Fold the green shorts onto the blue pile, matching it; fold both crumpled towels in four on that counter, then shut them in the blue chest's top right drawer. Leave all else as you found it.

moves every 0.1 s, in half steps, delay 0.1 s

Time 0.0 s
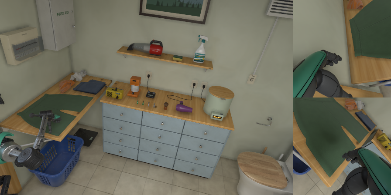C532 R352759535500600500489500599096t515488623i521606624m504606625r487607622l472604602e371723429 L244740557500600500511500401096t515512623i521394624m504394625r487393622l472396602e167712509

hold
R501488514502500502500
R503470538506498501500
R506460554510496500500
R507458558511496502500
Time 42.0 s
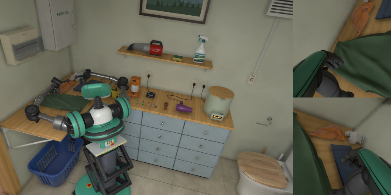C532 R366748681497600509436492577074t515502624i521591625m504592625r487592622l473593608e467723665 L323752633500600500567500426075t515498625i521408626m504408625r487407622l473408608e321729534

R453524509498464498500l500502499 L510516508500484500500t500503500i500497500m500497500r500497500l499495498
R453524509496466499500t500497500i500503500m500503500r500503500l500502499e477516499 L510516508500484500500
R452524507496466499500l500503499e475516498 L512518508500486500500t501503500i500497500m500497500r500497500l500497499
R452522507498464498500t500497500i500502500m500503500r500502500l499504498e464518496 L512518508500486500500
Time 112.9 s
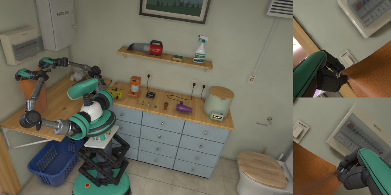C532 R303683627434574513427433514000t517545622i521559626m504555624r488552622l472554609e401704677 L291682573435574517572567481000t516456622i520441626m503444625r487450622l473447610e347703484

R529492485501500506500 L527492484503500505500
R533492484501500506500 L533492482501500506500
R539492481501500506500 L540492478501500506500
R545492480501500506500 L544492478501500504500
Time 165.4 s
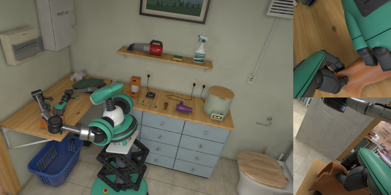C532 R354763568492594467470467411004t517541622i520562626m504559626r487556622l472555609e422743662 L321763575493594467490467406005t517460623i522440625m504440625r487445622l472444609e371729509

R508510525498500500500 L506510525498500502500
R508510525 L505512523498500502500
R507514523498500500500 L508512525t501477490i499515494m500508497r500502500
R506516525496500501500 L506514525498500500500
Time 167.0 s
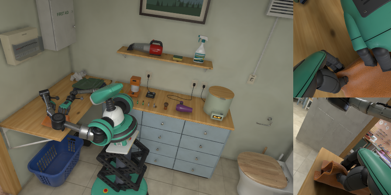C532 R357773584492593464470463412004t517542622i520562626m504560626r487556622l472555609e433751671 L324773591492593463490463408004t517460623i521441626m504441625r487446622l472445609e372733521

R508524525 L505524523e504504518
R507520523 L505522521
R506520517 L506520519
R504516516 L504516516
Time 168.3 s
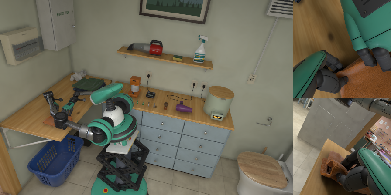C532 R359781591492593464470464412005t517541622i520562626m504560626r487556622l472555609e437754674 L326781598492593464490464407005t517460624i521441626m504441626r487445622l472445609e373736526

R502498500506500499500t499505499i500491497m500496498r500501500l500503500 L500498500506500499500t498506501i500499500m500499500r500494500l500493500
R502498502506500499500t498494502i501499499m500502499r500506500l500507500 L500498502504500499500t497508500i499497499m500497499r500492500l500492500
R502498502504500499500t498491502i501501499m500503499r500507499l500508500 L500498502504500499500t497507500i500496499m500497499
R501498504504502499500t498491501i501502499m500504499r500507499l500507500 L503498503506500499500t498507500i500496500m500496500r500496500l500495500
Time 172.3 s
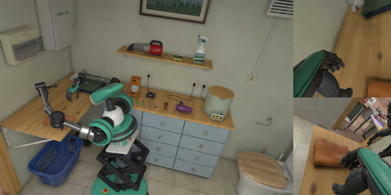C532 R365751613498600498442497419046t515518624i521578625m504579625r487580622l473582609e445732678 L312740600498600505543505410056t515489624i521418625m504418625r487417622l472415609e373723516

R490520430502486500500t500498500i500499500m500499500r500498500l500499500e458494477 L479484499500494502500
R490520430502486500500m500498500r500498500l500498500e460498476 L485490497498494500500
R489522435502486500500t500501500m500499500r500497500l500497500e459498474 L491492498
R490522439502488500500t500506499i500497500m500499500e461500474 L498496498500498502500
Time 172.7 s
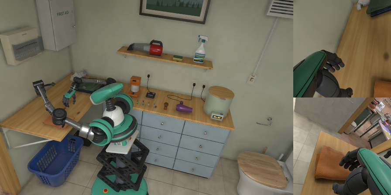C532 R363755600499600499450499413045t515517624i521577625m504578625r487578622l473580609e436731673 L309738600498600504545505411056t515489624i521418625m504418625r487417622l472415609e374721520

R491522443500488500500t500501500i500498500m500498500r500498500l500499500e463502474
R491522445500486498500t500504500i500498500r500498500l500498500
R492522446502488498500t500509499i500495500m500496500
R490524449504490499500t500501500i500499500m500499500
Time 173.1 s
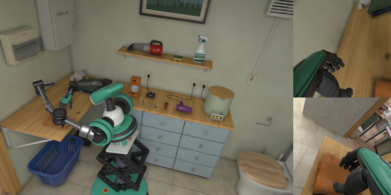C532 R361760588501600500458500409036t515523624i521573625m504575625r487575622l473577609e427732666 L309738599497600505546506411056t515489624i521418625m504418625r487417622l472415609e374721519

R491524453504490499500t500497500m500499500r500499500
R491526453504490499500
R492528457504492499500m500499500l500499500
R493528459504492499500
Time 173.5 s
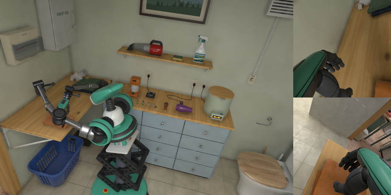C532 R359766577502600504465504406038t515521624i521574625m504574625r487575622l473577609e420733659 L309738599497600505546506411056t515489624i521418625m504418625r487417622l472415609e374721519

R493528461504490499500t500501500i500499500r500499500e477502470
R493530463504490499500t500500501
R496522474
R497510488500498502500
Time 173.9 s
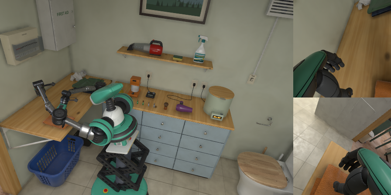C532 R357772570502600507471507405038t515520625i521573625m504574625r487574622l473576609e415734653 L309738599497600505546506411056t515489624i521418625m504418625r487417622l472415609e374721519

R500500498
R502498500500500500500
hold
L500500500
R499504496500498500500t500499499i500501500r500501500
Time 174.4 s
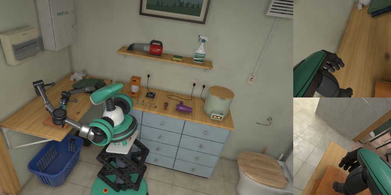C532 R357772570502600507471507404038t515520625i521573625m504574625r487574622l473576609e415734653 L309738599497600505546506411056t515489624i521418625m504418625r487417622l472415609e374721519

R496516491
R495524487500498500500i500502500m500501500l500501500
R495524487500496500500t500499500r500501500
R497522488t500499500m500502500r500501500l500502500
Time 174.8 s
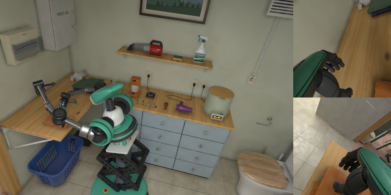C532 R356777567502600507473507404040t515519624i521575625m504574625r487575622l473577609e414736651 L309738600497600505546506411056t515489624i521418625m504418625r487417622l472415609e374721519

R498520492500498500500m500501500r500501500
R499518494500498500500
R499518496
R500516498
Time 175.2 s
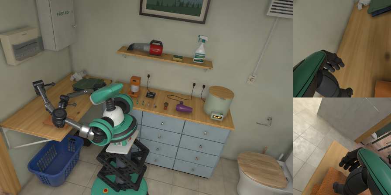C532 R356780566502600507475507403041t515519624i521575625m504575625r487576622l473578609e413739649 L309738600497600505546506411056t515489624i521418625m504418625r487417622l472415609e374721519

R502514498
R502514498
R500514500e500500500
R500514500
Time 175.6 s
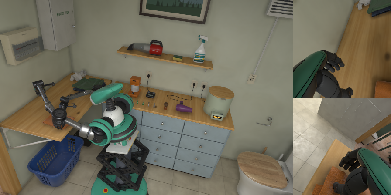C532 R356784565502600507475507403042t515518624i521575625m504575625r487576622l473578609e413740649 L309738600497600505546506411056t515489624i521418625m504418625r487417622l472415609e374721519

R500512500
R502512500
Rt500501501
R500510500
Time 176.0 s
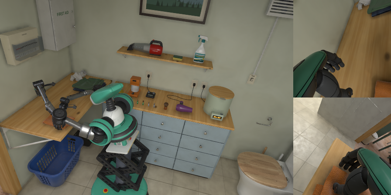C532 R356785565502600507475507404043t514518624i521575625m504575625r487576622l473578609e413740649 L309738600497600505546506411056t515489624i521418625m504418625r487417622l472415609e374721519

hold
hold
Rt501503500r500495500l500496500
Rt501509499i500496500m500498500r500494500l500494500
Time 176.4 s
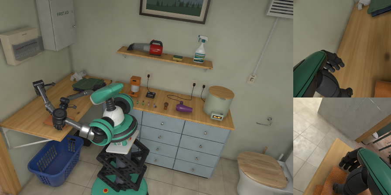C532 R356785565502600507475508404043t514518625i521575625m504575625r487574622l473577609e413740649 L309738600497600505546506411056t515489624i521418625m504418625r487417622l472415609e374721519

Rt501503499i500499500m500499500r500497500l500497500
Rt501511498i500496499m500498499r500498500l500497500
Rt501500500i500500501m500499500r500503500l500502500
Rt501507499i500497500m500499500r500498500l500497500
Rt500499500i500499500r500499500l500499500
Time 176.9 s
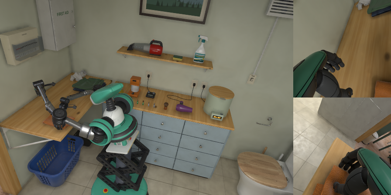C532 R356785566502600507475508404038t515519624i521570625m504573625r487570622l473572609e413740649 L309738600497600505546506411056t515489624i521418625m504418625r487417622l472415609e374721519

Rt501504500i500498499r500496500l500497500
Rt501512499i500495499m500498500r500497500l500497500
Rt502520496i500491498m500496499
Rt502522496i500491499m500495499
Rt502518496i500493499m500495499r500498500l500498500
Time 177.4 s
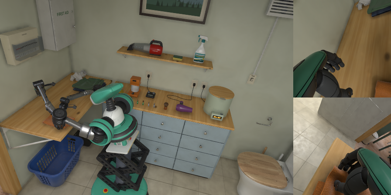C532 R356785566502600507475508404020t515531622i521562624m504569624r487567622l473569609e413740649 L309738600497600505546506411056t515489624i521418625m504418625r487417622l472415609e374721519

Rt501512497i500495499m500496499r500496500l500497500
Rt501509498i499495499m500495500r500495500l500495500
hold
Rt501508498i500495499m500496500r500497500l500497500
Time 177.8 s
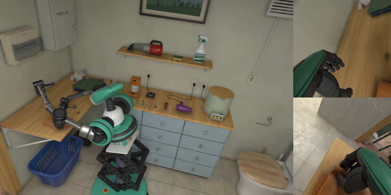C532 R356785566502600507475507404009t516538621i520559623m504565624r487563622l473564609e413740650 L309738600497600505546506411056t515489624i521418625m504418625r487417622l472415609e374721519

Rt501509498i500494499m500496499r500497500l500497500
Rr500497500l500497500
Rt501510497i500493498m500496499r500497500l500497500
Rr500497500
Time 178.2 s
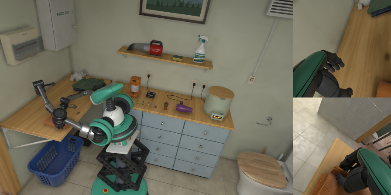C532 R356785566502600507475507404006t516539621i521558624m504561623r487559622l473560610e413740650 L309738600497600505546506411056t515489624i521418625m504418625r487417622l472415609e374721519

Rt501511497m500497500l500498500
Ri499493498r500498499
Ri499492498m501497500r500498499l500498500
Rt501512496r500497500
Ri500491497m500496499l500498500
Ri500491497r500497500
Rt501513496
Ri499490497l500499500
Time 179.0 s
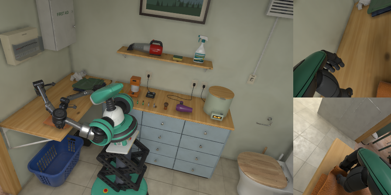C532 R356785565502600507475507403004t515539623i520557625m504558624r487555622l472556610e413740650 L309738600497600505546506411056t515489624i521418625m504418625r487417622l472415609e374721519

Rm501496499
Rt501514495l500499500
Rr500498500l500499500
R500504500i500489496
R500494502
R502486502m500496498l500499500
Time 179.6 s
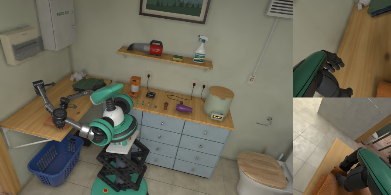C532 R356784566502600507475507403003t516539623i521557625m505557624r487554622l472555610e413740650 L309738600497600505546506411056t515489624i521418625m504418625r487417622l472415609e374721519

R503480503t501515494
R503476505r501499499
R503474505m500497499
R506476507
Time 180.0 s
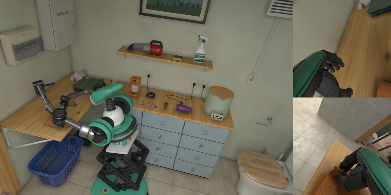C532 R356779567502600507475507403002t516540623i521557625m504557624r488553621l472554610e413738650 L309738600497600505546506411056t515489624i521418625m504418625r487417622l472415609e374721519

R507476511504500499500
R509476514506500499500m500497499
R512476516506500499500r500499500
R512480518508500498500i499488496e508478506
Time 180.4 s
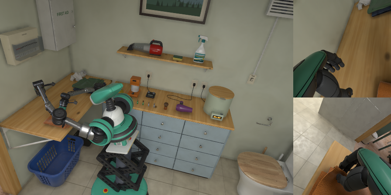C532 R358774570502599511475511404002t516539623i521557625m504556624r488552621l472554610e415735652 L309738600497600505546506411056t515489624i521418625m504418625r487417622l472415609e374721519

R512484518508500498500m500497499l500499500
R510492518
R510500516503500497500
R507506513t502516494m500497499
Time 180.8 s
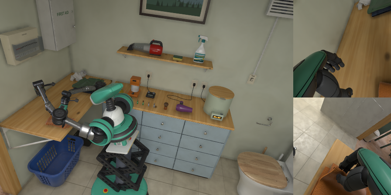C532 R361773574504599514475515404002t515539623i521556625m504556624r488552621l472553610e416733654 L309738600497600505546506411056t515489624i521418625m504418625r487417622l472415609e374721519

R507512513504500499500
R509518512i499488496
R509522510504500499500m500496499r500499500
R506518507l500499500
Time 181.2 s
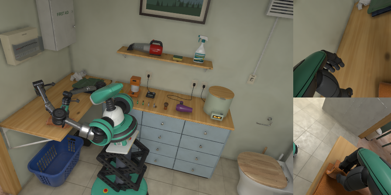C532 R362777577504599517475517405002t515539623i521556626m504555625r488552621l472553610e417734655 L309738600497600505546506411056t515489624i521418625m504418625r487417622l472415609e374721519

Rt502517494
Ri499487495r500499500
R500500500l500499500
Rt502518493m500496498r500499500
Rr500499500 L502502489500504500500l500501500
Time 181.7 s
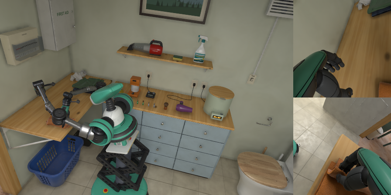C532 R362777577504598517475517405002t515539623i520556626m504555625r488551622l472552610e417734656 L309738599497600505545506411056t515489624i521418625m504418625r487417622l472415609e374721519

L503508470500512500500
L507512457500518500500t500499500i500501500m500501500r500501500l500501500
L508514453500520498500
L506516455500520498500t500497500r500502500l500501500e493514463
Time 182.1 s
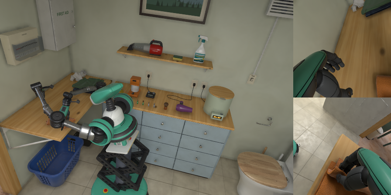C532 R362777577504598517475517405002t515539623i520556626m503555625r488550622l472552610e417734656 L310741592498600505535505407055t515488624i521419625m504418625r487418622l472416609e372724511

L507516459500520500500t500492500i500504500m500502500r500501500e494510464
L508518463500522500500t500498500i500501500m500501500r500501500l500501500
L508518463500522500500t500501500m500501500
L508522465500520498500i500499500m500501500r500501500l500501500
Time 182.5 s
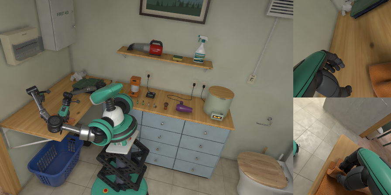C532 R362777577504599517475517405002t515539623i520556626m503555625r488550622l472552610e417734656 L312745583498600505520506402050t515484624i521420625m504420625r487419622l472417609e371728504

L509522467500520498500i500501500
L509522469502518500500i500501500r500501500
L509522469504516499500
L507526470504514499500
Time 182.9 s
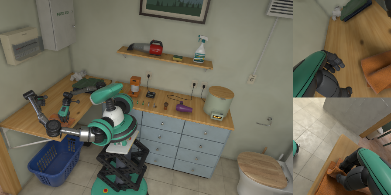C532 R362777577504599517475517405002t515539623i520556626m503555625r488550622l472552610e417735656 L314750576499600507506507400050t515486624i521421625m504420625r487420622l472418609e371732498

L508528472506514499500
L508528473506514499500
L509530475506514499500
L509532477506516499500
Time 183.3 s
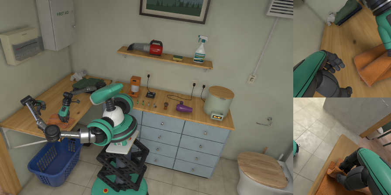C532 R362777577504599517475517405002t515539623i520556626m503555625r488550622l472552610e417735656 L316757570501599512494512401050t515486624i521421625m504420625r487420622l472418609e371738492

L509534477506516499500e505520478
L509534477506514501500e505516476
L510536481506514501500
L507528486506512499500
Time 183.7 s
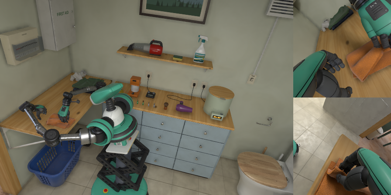C532 R362777577504598517475517405002t515539623i520556626m503555625r488550622l472552610e417734656 L318765566502599516483517403050t515486624i521421625m504420625r487420622l472418609e372743487

L503514493
hold
hold
hold
R501488504498500500500
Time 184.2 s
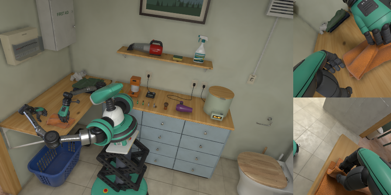C532 R362777577504598517475517405002t515539623i520556626m503555625r488550622l472552610e417734656 L318766565503598517482518403050t515486624i521421625m504420625r487420622l472418609e373744487

R499476506
R498472509496500501500
R500472508496498501500e508488506
R500472508496500501500
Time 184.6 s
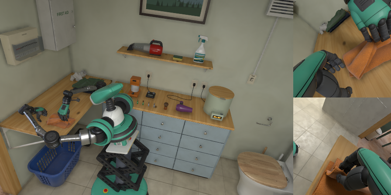C532 R362773578504599514475515404002t515539623i520556626m503555625r488550622l472552610e419733657 L318766565503598517482518403050t515486624i521421625m504420625r487420622l472418609e373744487

R500472508496500501500
R498474509496500501500
R498472511496500501500
R500472510
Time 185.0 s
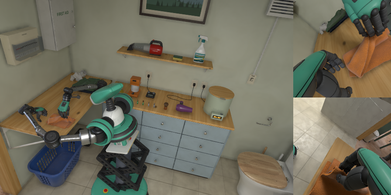C532 R361766580503599511475512404002t515539623i520557626m503555625r488550622l472552610e420731658 L318766565503598517482518403050t515486624i521421625m504420625r487420622l472418609e373744487

R500472508496500501500
R497474507
R498476509496500501500
R501484504
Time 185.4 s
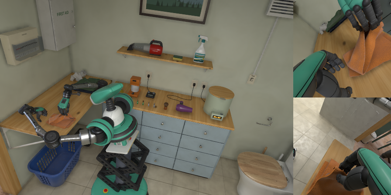C532 R361760582502600509475509404001t515540623i520557626m503555625r488550622l472552610e421730659 L318766565503598517482518403050t515486624i521421625m504420625r487420622l472418609e373744487

R500494502
hold
hold
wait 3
R503492512498500500500
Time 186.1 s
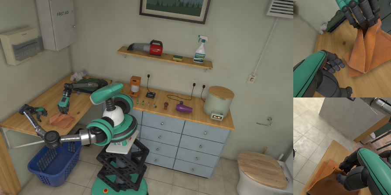C532 R361760582502600508475509404001t515540623i520557626m503555625r488550622l472552610e421730659 L318766565503598517482517403050t515486624i521421625m504420625r487420622l472418609e373744487

R505484523494500501500
R506482527492500502500
R506482527492500502500e519498520
R504482528492500502500
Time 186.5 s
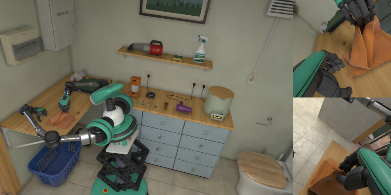C532 R362756588501600503475503403001t515540623i520557626m503555625r488550622l472552610e424731663 L318766566503598517482518403050t515486624i521421625m504420625r487420622l472418609e373744487

R504482528494500501500
R506482527494500501500
R506482525492500502500
R504482528492500502500
